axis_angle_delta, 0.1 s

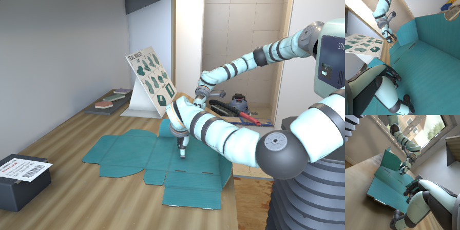R 459 -234 19, 11 29 -95, 34 89 31, 25, tips 13 13 91, 13 66 92, 6 36 63. L 498 12 -1, 0 1 -100, -14 99 1, 24, tips 12 -14 90, 14 -64 90, 5 -37 61. Base. Camera 446 764 416, 11 -93 -35, -99 -12 0

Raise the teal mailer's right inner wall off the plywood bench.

right position: 0.2 -0.1 -0.7; rotation: -0.27 0.71 -0.64 0.2; gripper: 2.5; thumb: 0.0 0.0 0.0; index: 0.0 0.0 0.0; middle: 0.0 0.0 0.0
left position: -0.1 -0.2 -1.2; rotation: -0.71 0.69 -0.14 0.5; gripper: 2.4; thumb: 0.1 0.0 0.0; index: 0.0 -0.1 0.2; middle: 0.0 0.0 0.0
base: 0.0 0.0 0.0
